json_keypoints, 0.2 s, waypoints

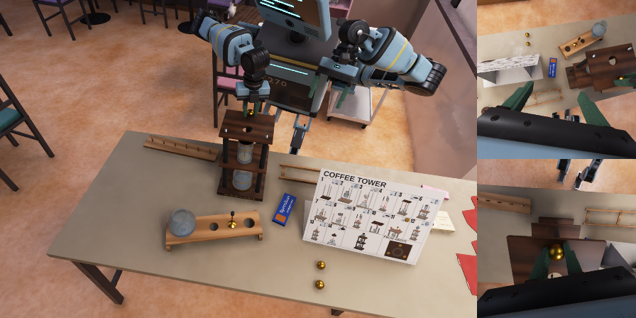R 497 -40 359, -2 0 -100, -53 85 1, 28. L 451 198 471, 43 -6 -90, -16 -99 -1, 87. Base. Camera 1260 225 993, -62 -24 -74, -41 91 5
{"right": {"points": [498.7, -40.1, 479.2, 509.2, -60.4, 359.0, 483.9, -19.6, 359.5]}, "left": {"points": [399.8, 205.1, 578.9, 442.5, 145.0, 470.3, 459.4, 250.2, 471.0]}, "base": [0.0, 0.0, 0.000]}

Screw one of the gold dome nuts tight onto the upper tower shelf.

{"right": {"points": [499.8, -40.8, 478.2, 499.1, -62.5, 358.2, 495.1, -19.5, 358.3]}, "left": {"points": [400.1, 205.0, 578.9, 442.9, 144.9, 470.2, 459.8, 250.1, 471.0]}}
